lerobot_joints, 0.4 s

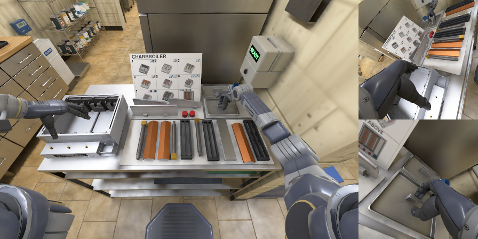R joints 31 58 -63 48 41 -50 14, 695 -271 36, 1 -1 -100, 100 0 1, 33, tips 15 23 124, 23 71 125, 7 71 125, -10 40 66, -21 39 59. L joints 87 63 -55 97 89 -96 -38, 400 400 236, 0 -1 -100, -76 64 -1, 96, tips 15 12 123, 21 -106 124, 4 -106 125, -13 -107 122, -28 -104 102. Torso joints 674. Base. Head 0 52. Camera 109 1 648, 61 0 -79, 0 -100 0
{"right_j1.pos": 31.4, "right_j2.pos": 58.4, "right_j3.pos": -63.4, "right_j4.pos": 48.4, "right_j5.pos": 41.1, "right_j6.pos": -49.7, "right_j7.pos": 13.7, "right_grip.pos": 35, "right_thumb_x.pos": 14.6, "right_thumb_y.pos": 22.8, "right_thumb_z.pos": 124.4, "right_index_x.pos": 23.3, "right_index_y.pos": 71.1, "right_index_z.pos": 125.2, "right_middle_x.pos": 6.5, "right_middle_y.pos": 70.9, "right_middle_z.pos": 125.3, "right_ring_x.pos": -9.6, "right_ring_y.pos": 39.8, "right_ring_z.pos": 65.6, "right_little_x.pos": -21.2, "right_little_y.pos": 39.1, "right_little_z.pos": 59.4, "left_j1.pos": 87.3, "left_j2.pos": 62.6, "left_j3.pos": -55.1, "left_j4.pos": 97.5, "left_j5.pos": 88.8, "left_j6.pos": -96.2, "left_j7.pos": -37.8, "left_grip.pos": 100, "left_thumb_x.pos": 15.1, "left_thumb_y.pos": 12.0, "left_thumb_z.pos": 123.1, "left_index_x.pos": 21.1, "left_index_y.pos": -105.7, "left_index_z.pos": 124.2, "left_middle_x.pos": 4.0, "left_middle_y.pos": -106.2, "left_middle_z.pos": 125.3, "left_ring_x.pos": -12.5, "left_ring_y.pos": -106.9, "left_ring_z.pos": 121.5, "left_little_x.pos": -28.1, "left_little_y.pos": -104.4, "left_little_z.pos": 102.2, "t1.pos": 673.8, "forward.pos": 0.0, "left.pos": 0.0, "turn_left.pos": 0.0, "pan.pos": 0.0, "tilt.pos": 52.0}

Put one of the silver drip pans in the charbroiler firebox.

{"right_j1.pos": 31.5, "right_j2.pos": 58.4, "right_j3.pos": -63.4, "right_j4.pos": 48.5, "right_j5.pos": 41.1, "right_j6.pos": -49.8, "right_j7.pos": 13.7, "right_grip.pos": 22, "right_thumb_x.pos": 14.6, "right_thumb_y.pos": 30.1, "right_thumb_z.pos": 124.4, "right_index_x.pos": 23.3, "right_index_y.pos": 65.2, "right_index_z.pos": 125.2, "right_middle_x.pos": 6.5, "right_middle_y.pos": 63.8, "right_middle_z.pos": 125.3, "right_ring_x.pos": -9.7, "right_ring_y.pos": 39.8, "right_ring_z.pos": 65.7, "right_little_x.pos": -21.0, "right_little_y.pos": 39.1, "right_little_z.pos": 59.5, "left_j1.pos": 87.3, "left_j2.pos": 62.6, "left_j3.pos": -55.1, "left_j4.pos": 97.5, "left_j5.pos": 88.8, "left_j6.pos": -96.2, "left_j7.pos": -37.8, "left_grip.pos": 100, "left_thumb_x.pos": 15.1, "left_thumb_y.pos": 12.0, "left_thumb_z.pos": 123.1, "left_index_x.pos": 21.1, "left_index_y.pos": -105.7, "left_index_z.pos": 124.2, "left_middle_x.pos": 4.0, "left_middle_y.pos": -106.2, "left_middle_z.pos": 125.3, "left_ring_x.pos": -12.5, "left_ring_y.pos": -106.9, "left_ring_z.pos": 121.5, "left_little_x.pos": -28.1, "left_little_y.pos": -104.4, "left_little_z.pos": 102.2, "t1.pos": 673.8, "forward.pos": -0.1, "left.pos": -0.1, "turn_left.pos": 0.0, "pan.pos": 0.0, "tilt.pos": 52.0}
